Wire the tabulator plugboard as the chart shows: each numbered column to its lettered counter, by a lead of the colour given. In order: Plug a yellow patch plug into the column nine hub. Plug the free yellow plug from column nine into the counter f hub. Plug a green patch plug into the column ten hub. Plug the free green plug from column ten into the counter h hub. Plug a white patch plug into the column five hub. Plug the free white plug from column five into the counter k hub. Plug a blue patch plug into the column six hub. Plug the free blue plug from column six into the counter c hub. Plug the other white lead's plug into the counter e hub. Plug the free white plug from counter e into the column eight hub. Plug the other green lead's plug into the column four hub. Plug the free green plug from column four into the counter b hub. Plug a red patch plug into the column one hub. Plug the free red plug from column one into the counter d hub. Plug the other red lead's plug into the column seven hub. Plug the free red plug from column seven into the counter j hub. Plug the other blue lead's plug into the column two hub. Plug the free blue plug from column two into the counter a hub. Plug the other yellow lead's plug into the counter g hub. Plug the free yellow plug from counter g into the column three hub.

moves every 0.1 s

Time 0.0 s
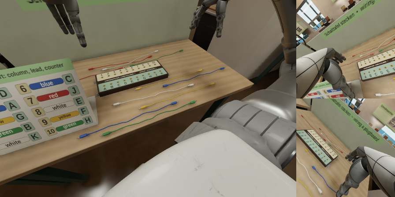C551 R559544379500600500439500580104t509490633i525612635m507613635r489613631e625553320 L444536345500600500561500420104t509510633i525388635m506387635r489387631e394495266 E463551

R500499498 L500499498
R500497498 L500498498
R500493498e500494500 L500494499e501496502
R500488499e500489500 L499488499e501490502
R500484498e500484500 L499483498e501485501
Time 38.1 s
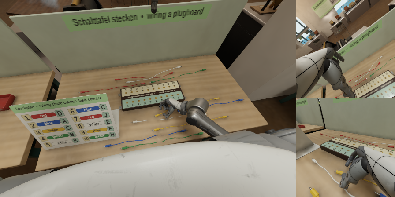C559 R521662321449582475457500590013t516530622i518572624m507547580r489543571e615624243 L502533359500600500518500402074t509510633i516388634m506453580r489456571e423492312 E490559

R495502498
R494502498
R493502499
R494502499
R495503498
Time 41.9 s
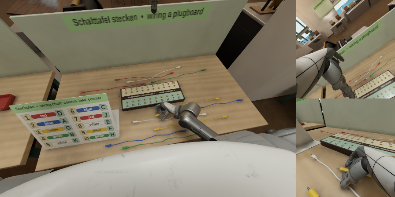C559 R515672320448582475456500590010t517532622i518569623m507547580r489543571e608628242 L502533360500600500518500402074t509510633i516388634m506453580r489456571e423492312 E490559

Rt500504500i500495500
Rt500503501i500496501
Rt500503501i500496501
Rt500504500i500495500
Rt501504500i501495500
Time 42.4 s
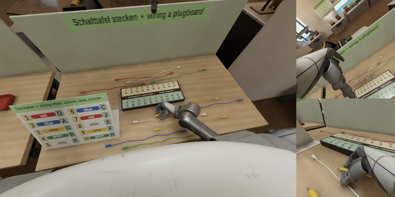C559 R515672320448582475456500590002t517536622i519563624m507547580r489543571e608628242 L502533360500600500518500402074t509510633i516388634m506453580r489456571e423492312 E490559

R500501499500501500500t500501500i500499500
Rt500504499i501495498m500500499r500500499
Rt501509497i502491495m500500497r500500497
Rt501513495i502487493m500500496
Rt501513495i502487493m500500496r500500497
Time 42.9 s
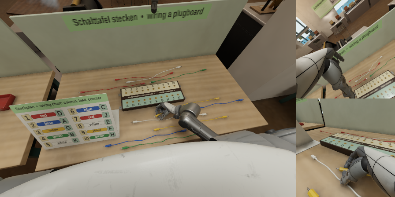C559 R515672320448582476457500590000t518538621i519561623m507547577r489543568e608628241 L502533360500600500518500402074t509510633i516388634m506453580r489456571e423492312 E490559

R499500499t501513496i502488494m500500497r500500497
Rt501513496m500500497r500500497
Rt501513496m500500497r500501497
Rt501513496m500500497r500501497
Rt501513496m500500497r500501497
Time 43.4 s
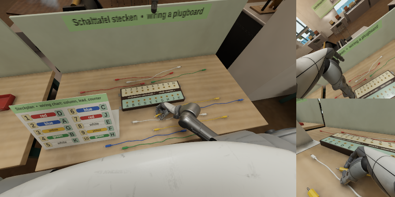C559 R515672320448582476457500590000t518538622i519561623m507547572r489544564e608629241 L502533360500600500518500402074t509510633i516388634m506453580r489456571e423492312 E490559

Rt501513496m500500497r500501497
Rt501513496m500501497
Rt501513496r500501499
Rt501513496m500501498r500501499
Rt501513496m500501499r500501499
Rt501513496
Rt501513496
Rt501513496
Rt501513495
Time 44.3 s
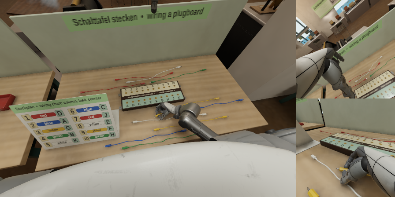C559 R515672320448582476457500590000t518538622i519561623m507549567r489546560e608628241 L502533360500600500518500402074t509510633i516388634m506453580r489456571e423492312 E490559

R499495500t501513495
R499487502t501513496
R499477506501500499500t501511497i502489495
R499468511501499498500t501507498i501493497
R498461519503499494500t500506498i500494497
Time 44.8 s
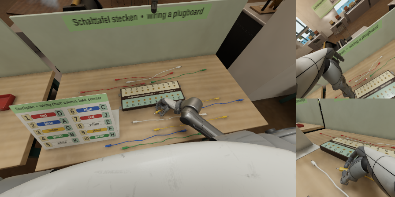C559 R515662324450583476457500590001t518538622i519561624m507549567r489546560e609628245 L502533360500600500518500402074t509510633i516388634m506453580r489456571e423492312 E490559

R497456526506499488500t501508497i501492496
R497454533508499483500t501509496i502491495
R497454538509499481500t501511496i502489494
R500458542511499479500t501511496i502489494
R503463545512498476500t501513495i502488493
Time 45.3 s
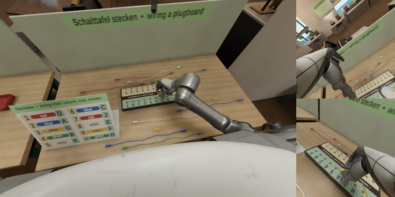C559 R516640344480598491455499589000t518539622i519560623m507549567r489546560e604626274 L502533359500600500518500402074t509510633i516388634m506453580r489456571e423491312 E490559

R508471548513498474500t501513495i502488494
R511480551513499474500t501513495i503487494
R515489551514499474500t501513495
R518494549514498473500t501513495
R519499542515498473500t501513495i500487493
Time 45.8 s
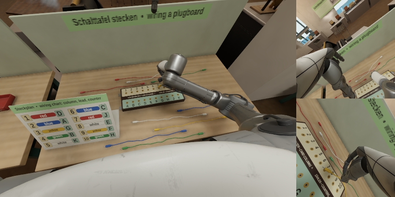C559 R526632372528595515453500588000t519544620i522554621m507549567r489546560e599613303 L502533359500600500518500402074t509510633i516388634m506453580r489456571e423491311 E490559

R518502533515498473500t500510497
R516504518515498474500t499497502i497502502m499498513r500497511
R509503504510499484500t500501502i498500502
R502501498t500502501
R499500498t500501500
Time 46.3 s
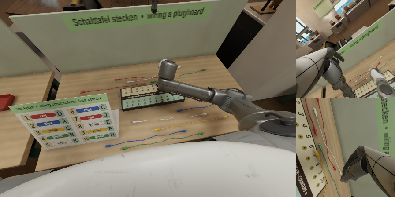C559 R533633379553579530451499587000t518543623i519557624m506546580r489543571e597609309 L502533359500600500518500402074t509510633i516388634m506453580r489456571e423491311 E490559

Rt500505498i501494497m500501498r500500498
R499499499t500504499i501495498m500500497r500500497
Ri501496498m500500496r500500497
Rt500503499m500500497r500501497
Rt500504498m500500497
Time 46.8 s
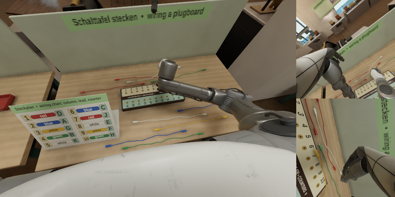C559 R533633379553579530451499587000t518543623i520555624m507547575r489544566e597609309 L502533359500600500518500402074t509510633i516388634m506453580r489456571e423491311 E490559

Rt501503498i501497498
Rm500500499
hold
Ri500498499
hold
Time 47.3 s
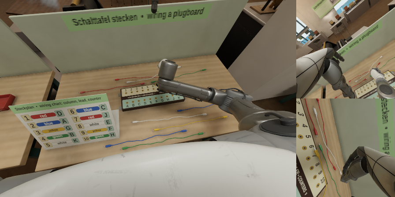C559 R533633379553579530451499587000t518543622i520556624m507547574r489544566e597609309 L502533359500600500518500402074t509510633i516388634m506453580r489456571e423491311 E490559

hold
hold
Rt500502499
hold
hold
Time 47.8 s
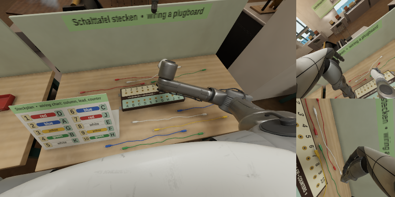C559 R533633379553579530451499587000t518543622i520556624m507547574r489544566e597609309 L502533359500600500518500402074t509510633i516388634m506453580r489456571e423491311 E490559

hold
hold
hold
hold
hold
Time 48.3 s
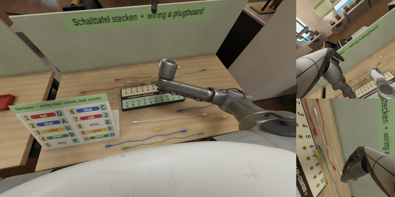C559 R533633379553579530451499587000t518543622i520556624m507547574r489544566e597609309 L502533359500600500518500402074t509510633i516388634m506453580r489456571e423491311 E490559

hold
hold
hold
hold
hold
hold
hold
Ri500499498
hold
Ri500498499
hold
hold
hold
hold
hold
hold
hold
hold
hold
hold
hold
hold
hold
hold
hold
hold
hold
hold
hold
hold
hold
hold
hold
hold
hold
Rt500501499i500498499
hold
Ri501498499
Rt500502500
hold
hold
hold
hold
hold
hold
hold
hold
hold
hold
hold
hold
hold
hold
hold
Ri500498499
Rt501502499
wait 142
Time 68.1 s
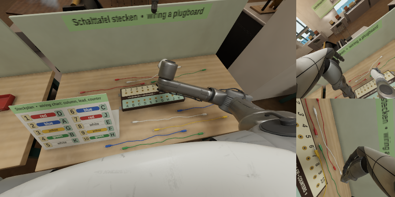C559 R533633379553579530451499587000t518543622i521556623m507547574r489544566e597609309 L502533359500600500518500402074t509510633i516388634m506453580r489456571e423491311 E490559

R500499499497501506500
R500500500493502513500t500498500i500503500m500500501r500500501
R501502500490503519500t499491501i499511501m500500502r500499503
R501504501488504523500t498486501i498516501m500500506r500499505
R499506501487504526500
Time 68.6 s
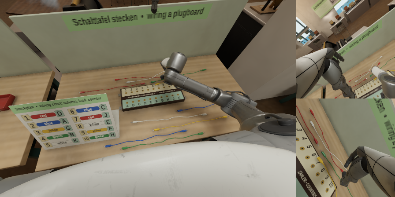C559 R532635380527595514456500590009t517532623i519569624m507547578r489543570e600611305 L502533359500600500518500402074t509510633i516388634m506453580r489456571e423491311 E490559

R497507501487504528500t499494500i498506500
R495509500487504529500
R493510500488504529500
R493511499488504529500
R495512499488504529500
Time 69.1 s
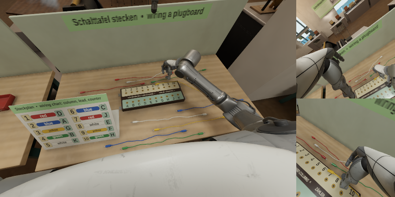C559 R527641379475596490462500593014t516529623i518572624m507547580r489543571e603616296 L502533359500600500518500402074t509510633i516388634m506453580r489456571e423491311 E490559

R497514500490504527500
R497517499492504524500
R494522497494503516500t500501500
R492524496497502509500
R493516497
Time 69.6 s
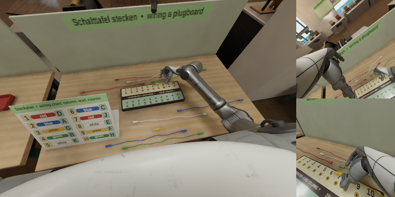C559 R523651378446582481467500594014t516529623i518572624m507547580r489543571e601622287 L502533359500600500518500402074t509510633i516388634m506453580r489456571e423491311 E490559

hold
hold
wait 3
R499499498
hold
hold
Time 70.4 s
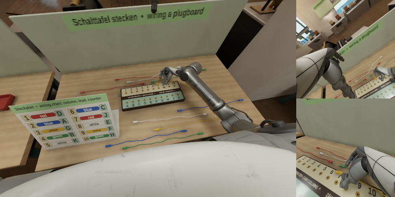C559 R523652378446582481467500595014t516530623i518572624m507547580r489543571e601623286 L502533359500600500518500402074t509510633i516388634m506453580r489456571e423491311 E490559

hold
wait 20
R493505498
R487511498
R486514499
R488515499500500500500
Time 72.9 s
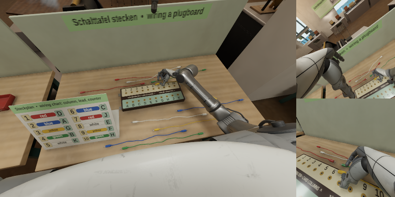C559 R518657378446582481467500594014t516530623i518572624m507547580r489543571e597625286 L502533359500600500518500402074t509510633i516388634m506453580r489456571e423491311 E490559

R490516499
R494516499
R496512499
R498507498
R499503498
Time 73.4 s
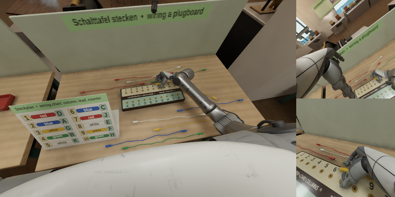C559 R516663378446582481467500594013t516530622i518572624m507547580r489543571e594627286 L502533359500600500518500402074t509510633i516388634m506453580r489456571e423491311 E490559

hold
hold
Rt500500501i500498500
Rt501504501i501495500
hold
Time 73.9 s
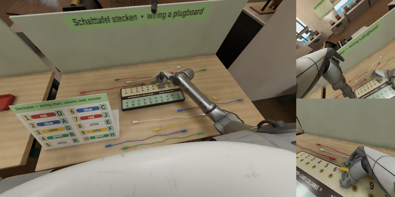C559 R516663378446582481467500594010t517532622i518569624m507547580r489543571e594627286 L502533359500600500518500402074t509510633i516388634m506453580r489456571e423491312 E490559

Ri501495500
Rt500504501i500495500
Rt501504501i500495500
Rt501504500i500499499
R499501499t501505500
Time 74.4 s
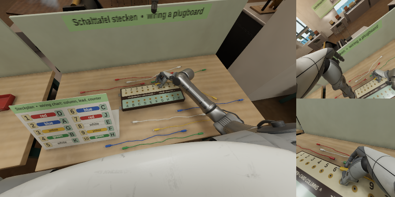C559 R516663378446582481467500594003t518537622i519566624m507547580r489543571e594627286 L502533359500600500518500402074t509510633i516388634m506453580r489456571e423491312 E490559

hold
Rt501504501
Rt500502499i501495498m500500499
Rt500507497i501489495m500500497r500500497
Rt501511495i503485493m500500496
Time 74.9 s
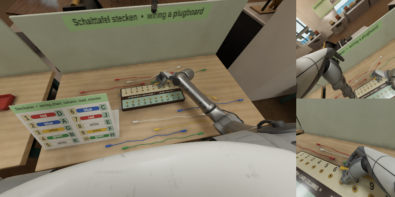C559 R516663378446582481467500594000t518540621i519565623m507547578r489543569e594627286 L502533359500600500518500402074t509510633i516388634m506453580r489456571e423491311 E490559

Rt501511496r500500497
Rt500511496i502487494m500500497r500500497
Rt501510497m500500497r500500497
Rt500510497m500500497r500501497
Rt500510497m500500497r500501497
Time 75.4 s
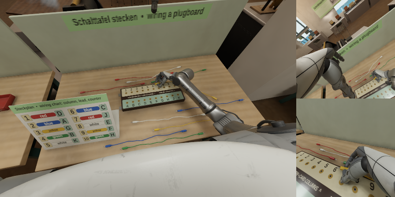C559 R516663378446582481467500594000t518541621i519564623m507547573r489544564e594627286 L502533359500600500518500402074t509510633i516388634m506453580r489456571e423491311 E490559

Rt501510496m500500497r500501497
Rt501510496m500500497r500501497
Rt500510496m500501497
Rt500510496r500501498
Rt500510496m500501498r500501499
Rt500510496m500501499
Rt500510496r500501500
Rt500510496
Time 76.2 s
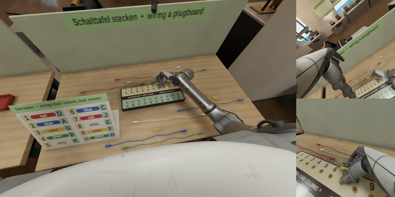C559 R516663378446582481467500594000t518541621i519564623m507549568r489546560e594627286 L502533359500600500518500402074t509510633i516388634m506453580r489456571e423491311 E490559

R500498498t500510497
R501491498t500510497
R501481498500500499500t500510496i503486493
R501471498502499495500t500508497i502489495
R501465498504498490500t500507497i502490495
